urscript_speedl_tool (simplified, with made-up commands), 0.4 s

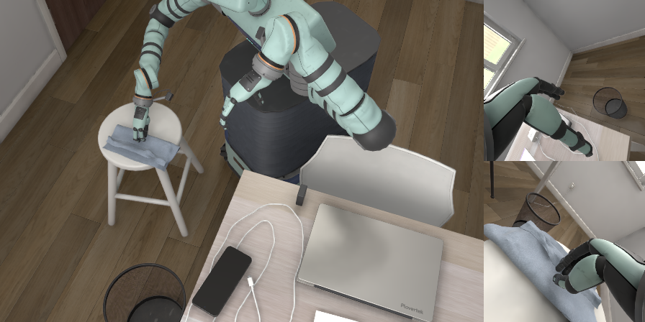R -332 1367 1011, -2 100 -7, -32 -7 -94, 5, tips 13 33 103, 18 49 105, 3 52 105. L 1 837 684, 0 100 0, 81 0 59, 81, tips 13 10 103, 18 -89 104, 3 -90 105. Camera 1846, 0 83 55, 100 0 0

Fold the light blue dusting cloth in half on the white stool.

right: speedl(in_tool([0.000, -0.002, 0.021, 0.00, 0.00, 0.00]), a=5)
right: rq_move(213)
right: set_thumb([0.000, -0.005, 0.002])
right: set_index([0.000, 0.004, 0.000])
right: set_middle([0.000, 0.000, 0.000])
left: speedl(in_tool([0.000, 0.000, 0.000, 0.00, 0.00, 0.00]), a=5)
left: rq_move(0)
left: set_thumb([0.000, 0.000, 0.000])
left: set_index([0.000, 0.000, 0.000])
left: set_middle([0.000, 0.000, 0.000])
